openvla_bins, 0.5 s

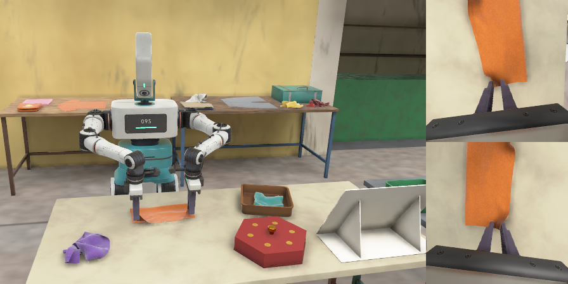R -315 300 1581, -7 90 44, 21 44 -87, 20. L -94 287 1646, -7 90 44, -22 -44 87, 20. Base. Camera 1606, 4 -95 -30

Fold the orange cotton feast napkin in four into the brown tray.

131 123 116 110 128 124 46 130 122 116 111 129 124 46 128 128 128
